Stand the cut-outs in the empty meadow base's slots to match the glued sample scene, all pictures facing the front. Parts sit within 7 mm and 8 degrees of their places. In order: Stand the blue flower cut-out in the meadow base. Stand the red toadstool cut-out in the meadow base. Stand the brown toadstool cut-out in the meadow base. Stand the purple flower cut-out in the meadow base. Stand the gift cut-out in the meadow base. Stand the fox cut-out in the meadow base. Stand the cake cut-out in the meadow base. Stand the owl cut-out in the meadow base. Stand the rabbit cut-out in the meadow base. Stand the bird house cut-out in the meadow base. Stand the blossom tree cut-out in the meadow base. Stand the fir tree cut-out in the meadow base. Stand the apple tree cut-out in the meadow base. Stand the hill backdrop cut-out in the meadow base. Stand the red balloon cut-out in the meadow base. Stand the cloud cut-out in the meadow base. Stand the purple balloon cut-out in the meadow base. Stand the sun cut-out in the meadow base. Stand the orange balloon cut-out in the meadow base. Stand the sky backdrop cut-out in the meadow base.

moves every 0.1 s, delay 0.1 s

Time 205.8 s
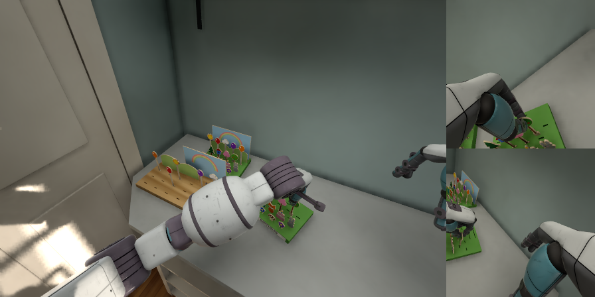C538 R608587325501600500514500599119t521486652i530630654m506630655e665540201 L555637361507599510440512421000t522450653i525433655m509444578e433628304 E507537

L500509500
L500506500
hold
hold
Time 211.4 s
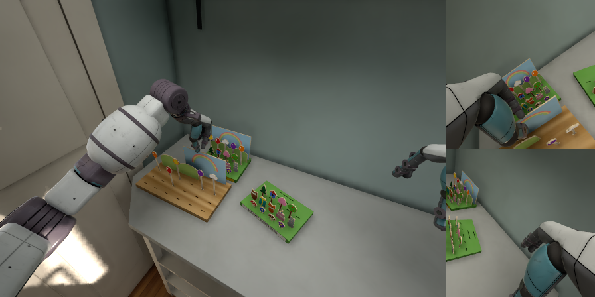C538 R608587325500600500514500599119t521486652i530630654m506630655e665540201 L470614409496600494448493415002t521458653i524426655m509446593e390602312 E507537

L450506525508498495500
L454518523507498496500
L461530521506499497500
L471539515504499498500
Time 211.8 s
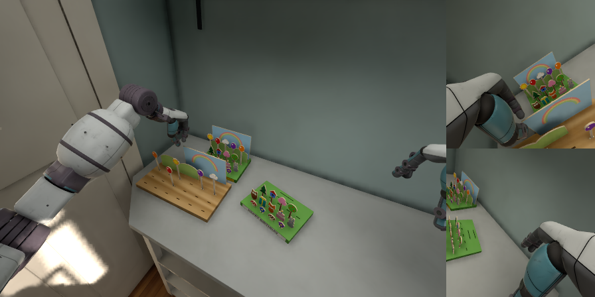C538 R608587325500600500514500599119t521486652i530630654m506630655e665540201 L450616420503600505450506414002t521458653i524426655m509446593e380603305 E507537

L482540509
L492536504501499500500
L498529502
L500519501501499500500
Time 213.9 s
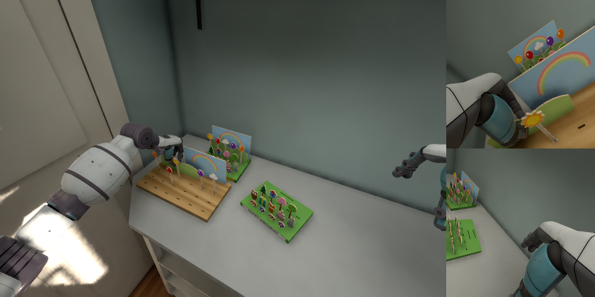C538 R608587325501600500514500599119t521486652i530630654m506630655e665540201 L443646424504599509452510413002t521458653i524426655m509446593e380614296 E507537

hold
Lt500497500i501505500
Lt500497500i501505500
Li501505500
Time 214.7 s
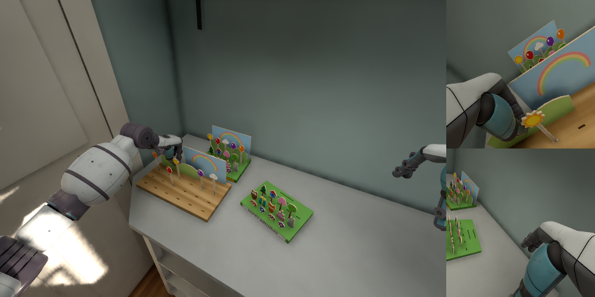C538 R608587325501600500514500599119t521486652i530630654m506630655e665540201 L443646424504599509452510413000t522453653i525434655m509445592e380614296 E507537

Li502515494m500500496
L500499500m500500496
Lm500500496
Lm500500496
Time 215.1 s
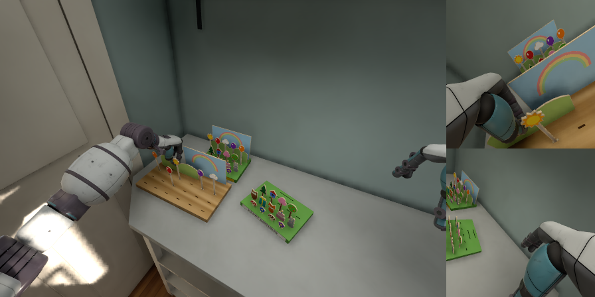C538 R608587325501600500514500599119t521486652i530630654m506630655e665540201 L443646424504599509452510413000t522452652i525435654m509445587e380614296 E507537

L500495500
L500488500m500500496
L500477500
L500468500m500500496
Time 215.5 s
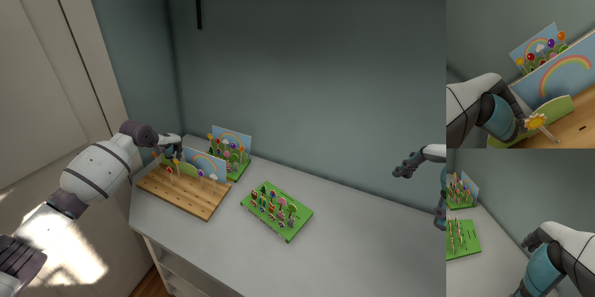C538 R608587325501600500514500599119t521486652i530630654m506630655e665540200 L443643424504599509452510413000t521452652i525435654m509445582e380613296 E507537

L501459499501501500500e493484509
L503453498502501500500t503486495m500499498
L507447497503501501500
L513447495503501501500
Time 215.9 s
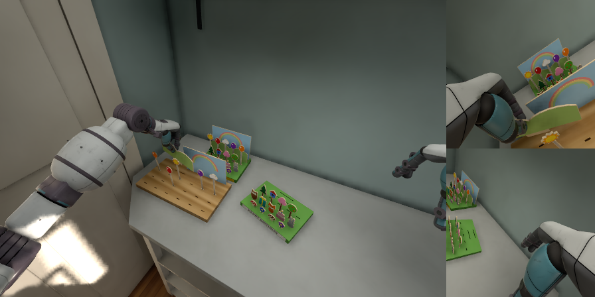C538 R608587325501600500514500599119t521486652i530630654m506630655e665540201 L444625424504599512451512414000t521452652i525435654m509445579e377607299 E507537

L521449492504502501500
L530455488505502501500
L539464485505501501500
L546473483505501501500
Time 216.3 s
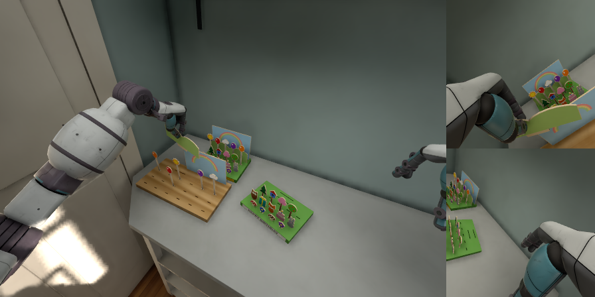C538 R608587325501600500514500599119t521486652i530630654m506630655e665539201 L454605420503598518449517416000t521452652i525435654m509444579e378603304 E507537

L551484481505501501500
L553494480504501501500
L554501480503502501500
L553506480502502500500
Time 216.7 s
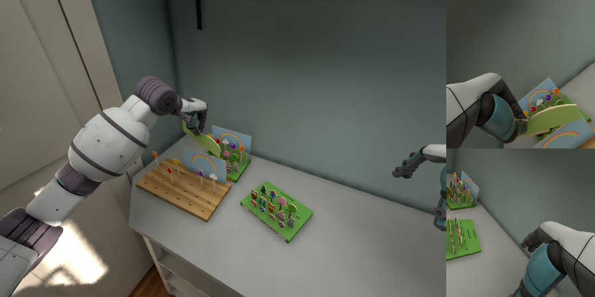C538 R608587325501600500514500599119t521486652i530630654m506630655e665539201 L475599412502597525447522418000t521452652i525435654m509444579e386605308 E507537

L552511481
L552514481500501499500
L552516482499502499500
L551517482497502499500e530510506
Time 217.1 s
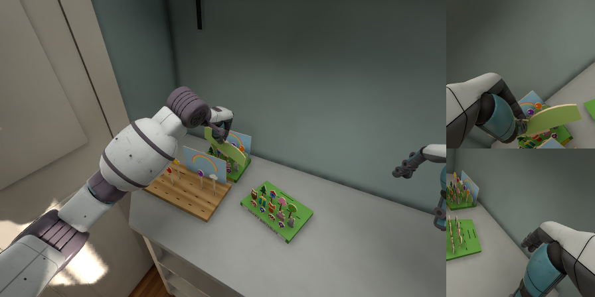C538 R608587325501600500514500599119t521486652i530630654m506630655e665539201 L497604404503597526446523419000t521452652i525435654m509444579e398611310 E507537

L550518482496502499500
L550517482495502499500
L550518482495503499500
L550517483495502499500
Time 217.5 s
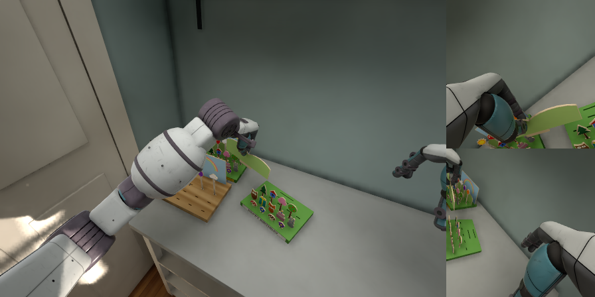C538 R608587325501600500514500599119t521486652i530630654m506630655e665539201 L518611396504598520444519419000t521452652i525435654m509444579e412615312 E507537

L551518482495502499500
L551517482495502499500
L549521482496502499500
L544525484498502499500e529508496
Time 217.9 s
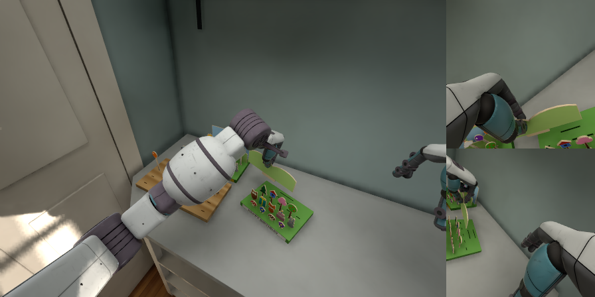C538 R608587325501600500514500599119t521486652i530630654m506630655e665539201 L539619388506599512442513420000t521452652i525435654m509444579e428618313 E507537

L535529487499502499500
L523530492
L512529496
L505523498
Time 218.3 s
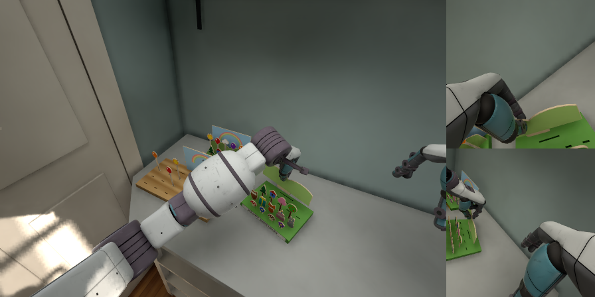C538 R608587325501600500514500599119t521486652i530630654m506630655e665539201 L552632383507599510440512421000t521452652i525435654m509444579e437622310 E507537

L501514499t504485495
L500506500
hold
hold
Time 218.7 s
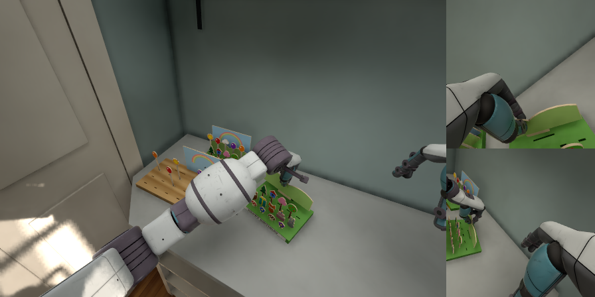C538 R608587325501600500514500599119t521486652i530630654m506630655e665540201 L553637383507599511440513421000t521452652i525435654m509444579e438625308 E507537

hold
L499506500499498500500
L499513501498497500500
L499517501498497500500
L500515501
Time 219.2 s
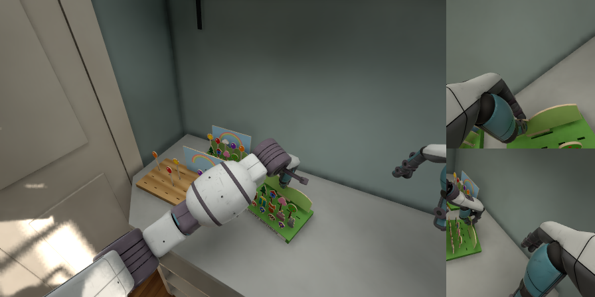C538 R608587325501600500514500599119t521486652i530630654m506630655e665540201 L553640383507599509442511419000t521452652i525435654m509444579e438626307 E507537

L500510500
hold
hold
hold
hold
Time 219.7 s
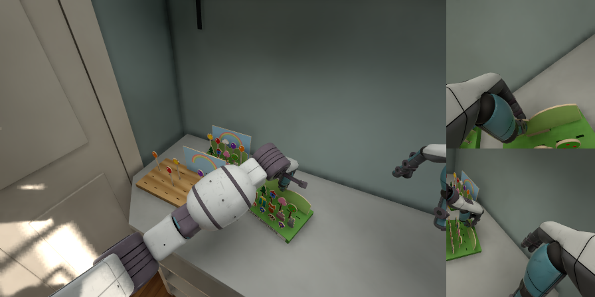C538 R608587325501600500514500599119t521486652i530630654m506630655e665540201 L553644383507599509443511419000t521452652i525435654m509444579e438627305 E507537

L501500501
L501501501
L501502501
L501504500
L501505499
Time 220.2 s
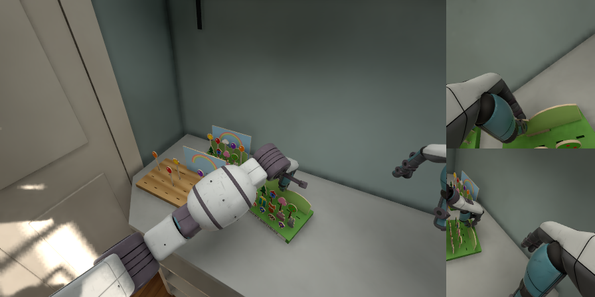C538 R608587325501600500514500599119t521486652i530630654m506630655e665540201 L553644384507599509443511419000t521452652i525435654m509444579e439627305 E507537

L500506499
L500506500
L500506500
L500504500
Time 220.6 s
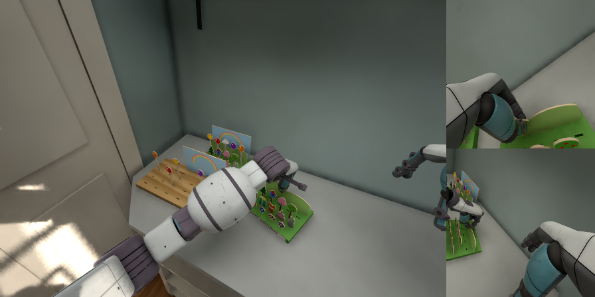C538 R608587325501600500514500599119t521486652i530630654m506630655e665540201 L553647384507599509443511419000t521452652i525435654m509444579e439628304 E507537

L500502500
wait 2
Lt502492498i501507498
Lt500501500i500501500
Li500499500
Lt500501500
hold
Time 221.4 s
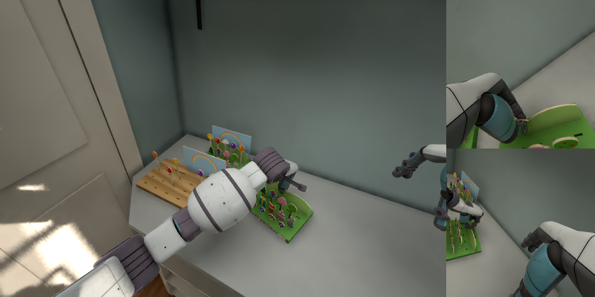C538 R608587325501600500514500599119t521486652i530630654m506630655e665540201 L554647384507599509443511419000t521454653i525434655m509444579e439629304 E507537

Lt501501500i500499500
Lt500504500i499496500
Lt500505499i499495499
Lt500504500m500500501
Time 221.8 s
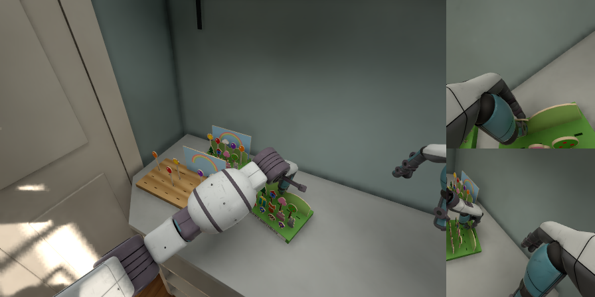C538 R608587325501600500514500599119t521486652i530630654m506630655e665540201 L553648384507599509443511419000t521456653i524431655m509444579e439629304 E507537

Lt501501500i500496500m500501506
Lt501500501m500501505
Li500498501m500501509
Lm500500505
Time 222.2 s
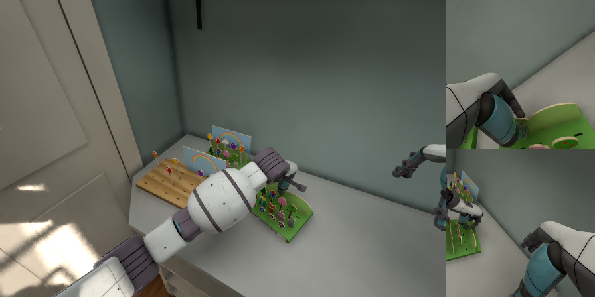C538 R608587325501600500514500599119t521486652i530630654m506630655e665540201 L553648384507599509443511419002t521458653i524426654m509445584e438629304 E507537

Lm500499505
L500497500m500500505
L500490500
L499480500e498493508
